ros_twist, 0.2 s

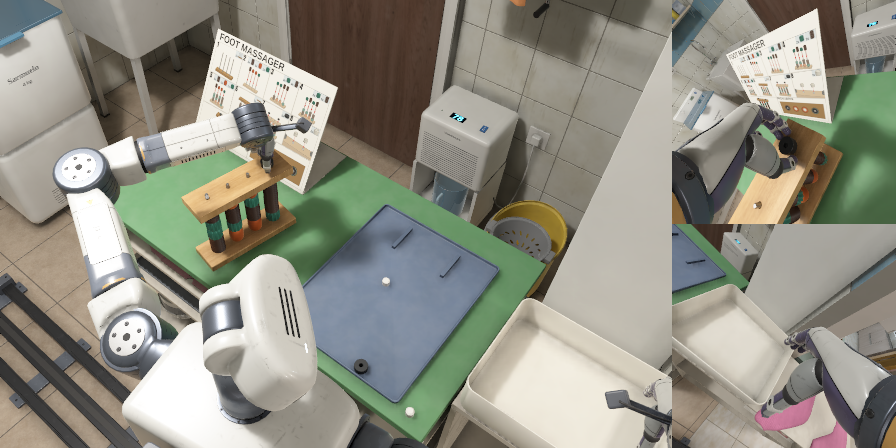R 354 -518 272, 0 0 -100, 100 0 0, 96, tips 15 -12 123, 21 106 124, 4 106 125, -13 107 122, -28 104 102. L 616 352 219, 1 -1 -100, -82 -57 0, 34, tips 15 -22 125, 24 -71 125, 6 -71 125, -10 -40 65, -22 -38 58. Base. Camera -203 -269 1186, 57 31 -76, 48 -88 0

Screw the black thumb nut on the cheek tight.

right_twist: {linear: {x: 0.000, y: 0.000, z: 0.000}, angular: {x: 0.00, y: 0.00, z: 0.00}}
right_gripper: {position: 0.096}
right_thumb: {thumb_x: 0.000, thumb_y: 0.000, thumb_z: 0.000}
right_index: {index_x: 0.000, index_y: 0.000, index_z: 0.000}
right_middle: {middle_x: 0.000, middle_y: 0.000, middle_z: 0.000}
right_ring: {ring_x: 0.000, ring_y: 0.000, ring_z: 0.000}
right_little: {little_x: 0.000, little_y: 0.000, little_z: 0.000}
left_twist: {linear: {x: -0.002, y: 0.000, z: 0.001}, angular: {x: 0.01, y: -0.03, z: 1.65}}
left_gripper: {position: 0.033}
left_thumb: {thumb_x: 0.000, thumb_y: 0.000, thumb_z: 0.000}
left_index: {index_x: 0.000, index_y: 0.000, index_z: 0.000}
left_middle: {middle_x: 0.000, middle_y: 0.000, middle_z: 0.000}
left_ring: {ring_x: 0.000, ring_y: 0.000, ring_z: 0.000}
left_little: {little_x: 0.001, little_y: -0.001, little_z: 0.005}
cmd_vel: {linear: {x: 0.000, y: 0.000}, angular: {z: 0.00}}
